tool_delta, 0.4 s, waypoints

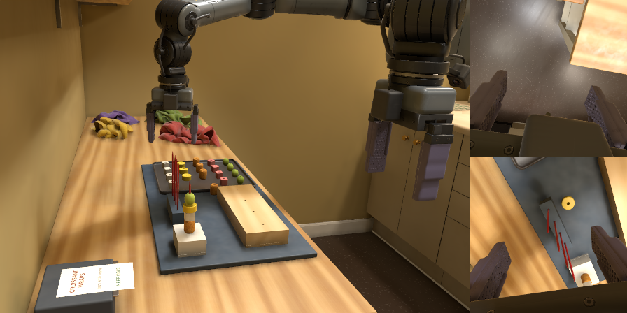R -144 266 991, 0 100 0, 100 0 1, 94. L 226 178 514, 0 100 0, -27 0 96, 94. Base. Camera 471, 1 30 95, 100 -4 0

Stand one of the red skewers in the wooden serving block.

R499499561500500500452 L500500500 B500500500
